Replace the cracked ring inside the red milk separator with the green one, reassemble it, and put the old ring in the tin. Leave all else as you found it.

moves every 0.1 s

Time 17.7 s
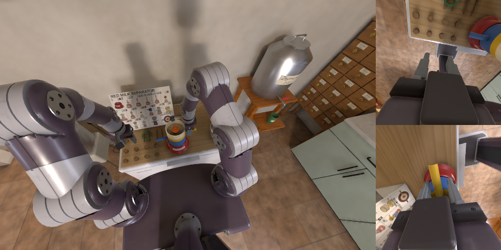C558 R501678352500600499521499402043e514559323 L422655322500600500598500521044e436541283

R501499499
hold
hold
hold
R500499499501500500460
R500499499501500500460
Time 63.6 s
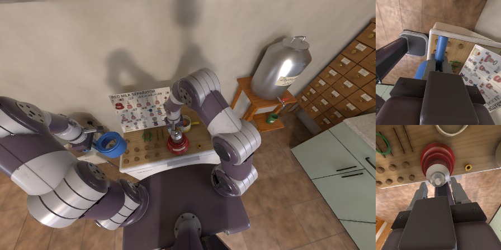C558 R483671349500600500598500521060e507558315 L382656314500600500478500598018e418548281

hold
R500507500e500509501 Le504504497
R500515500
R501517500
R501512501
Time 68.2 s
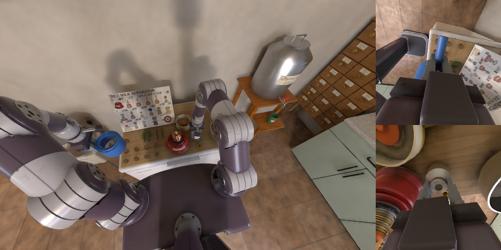C558 R515704363500600500598500521042e522582337 L382654313500600500478500598018e419547280

R501499498500500500540
R501499499500500500540
R501499499500500500534
hold
hold
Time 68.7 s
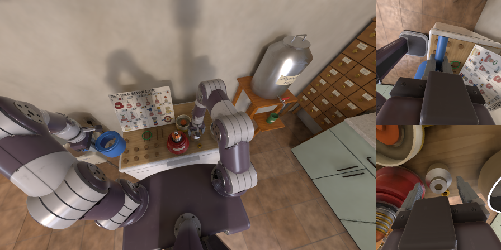C558 R516704363500600500598500521088e522582337 L382654313500600500478500598018e419547280

R500491499
R500479498
R498468495502495502500
R494463492504487504500
R490468489506481506500
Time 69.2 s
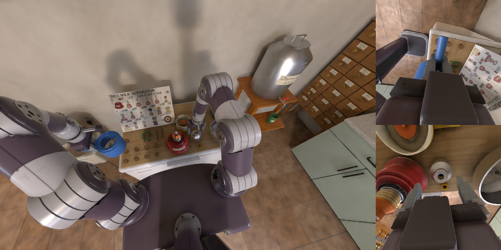C558 R513690361496600504594502533088e523572331 L382654313500600500478500598018e419547280

R487479487507478507500
R486488486507476508500
R486491486507476508500
R486492486507475508500
R487491485508475508500
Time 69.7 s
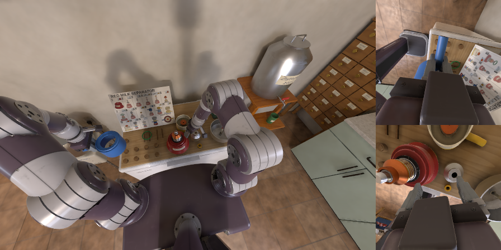C558 R506685354480597512571506570088e526567317 L382654314500600500478500598018e419548280

R487491484508476509500
R486491484508476509500
R485492485507476508500e507505480
R483494487507477507500e503501491
R479498491506481506500e498503498
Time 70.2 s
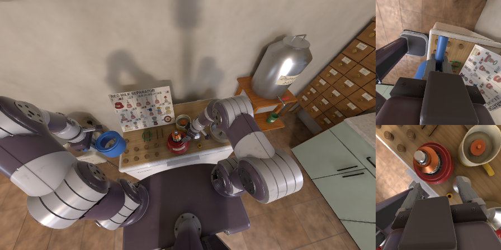C558 R497681347462592513536501593088e530570304 L382654314500600500478500598018e418547280

R474503495504486505500e493508502 Le501500499
R472507500502492503500e487509510
R471510504501497502500e482509515
R473511505e482510515
R476510505
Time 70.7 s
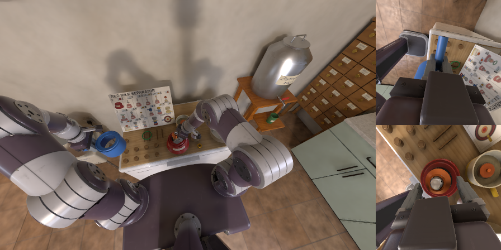C558 R483686348458590512526500597088e523574309 L382654314500600500478500598018e419547280

R485506503
R495502501
hold
hold
R501503501
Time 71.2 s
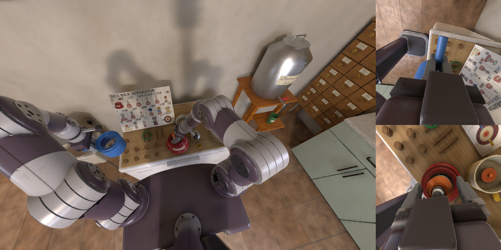C558 R480687349457590512526500596088e520576310 L382654314500600500478500598018e419547280

R500507502
R500509501
R501508500
R501504500
hold
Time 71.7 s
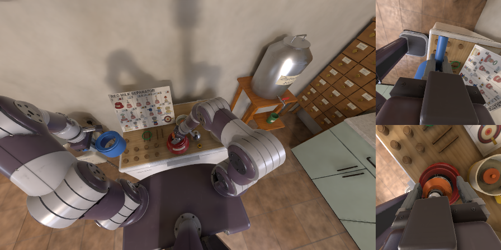C558 R480691350457590512526500596088e520580311 L382654314500600500478500598018e419547280

hold
hold
R501499499500500500460
R501499499500500500460
R501500499500500500460
R501500499500500500490
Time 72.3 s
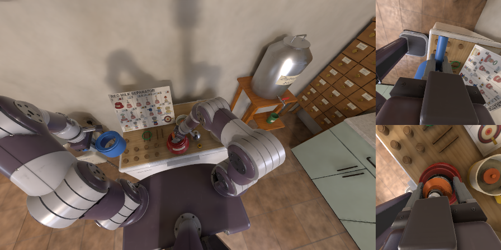C558 R480691350458590512526500596072e520580312 L382654314500600500478500598018e419547280

R501499499500500500490
R501497499500500500490
R501495499
R501495500
hold
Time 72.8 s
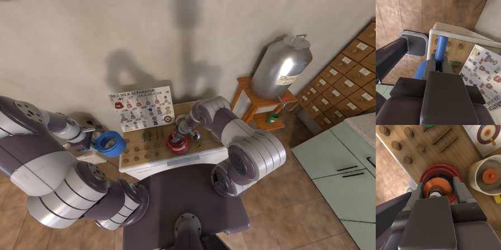C558 R480690350458590512526500596072e520579312 L382654314500600500478500598018e419547280

hold
hold
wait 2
R501493499
R501486499
R501483499
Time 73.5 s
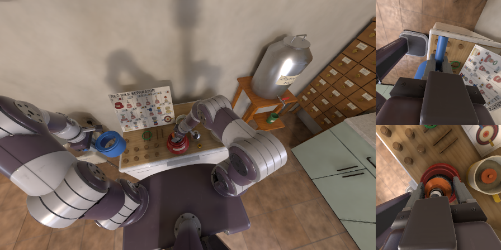C558 R480687350458590512526500596072e520576311 L382654314500600500478500598018e419547280

R501483499
R501483499
R500483499
R500486499500500499500
R500488499499500497500
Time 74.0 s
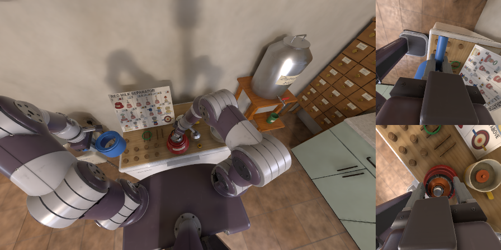C558 R480679350458590512527500596072e521569309 L382654314500600500478500598018e419547280

R500491499497500492500
R499494499496500486500
R498497500496499483500
R497499500496499483500
R497501500495500482500
